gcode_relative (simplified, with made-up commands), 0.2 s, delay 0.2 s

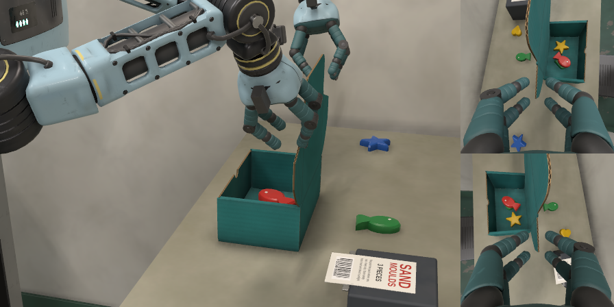R 577 -100 1003, 21 46 -86, 98 -10 19, 24, tips 19 -20 131, 19 20 131, -19 20 131, -19 -20 131. L 575 203 1008, 21 -46 -86, -98 -11 -18, 23, tips 19 20 131, 19 -20 131, -19 -20 131, -19 20 131. Base. Camera 748 -1004 1346, -26 89 -38, 96 27 -1

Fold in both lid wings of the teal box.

T1 G91 G1 X0.0 Y0.0 Z0.0 A0.0 B0.0 C0.0 S23.9
T2 G91 G1 X0.1 Y-0.2 Z0.5 A-0.2 B0.1 C-0.1 S23.7
